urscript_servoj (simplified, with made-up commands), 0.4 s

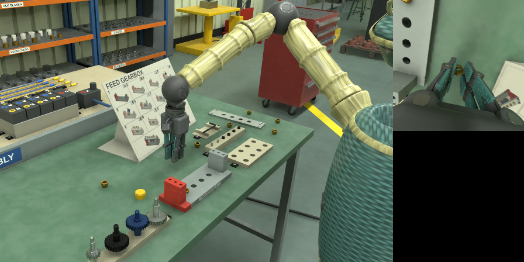R joints 134 30 46 109 -57 -64 -14, 688 -106 883, 0 0 -100, 95 -33 0, 19. Torso joints 452. Base. Camera 305 977 1527, 25 -87 -44, -95 -29 4
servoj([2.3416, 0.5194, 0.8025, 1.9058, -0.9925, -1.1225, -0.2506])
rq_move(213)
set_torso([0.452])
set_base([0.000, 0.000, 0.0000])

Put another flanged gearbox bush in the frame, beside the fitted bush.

servoj([2.3912, 0.4534, 0.8566, 2.0056, -0.9508, -1.0930, -0.1158])
rq_move(253)
set_base([0.000, 0.000, 0.0003])
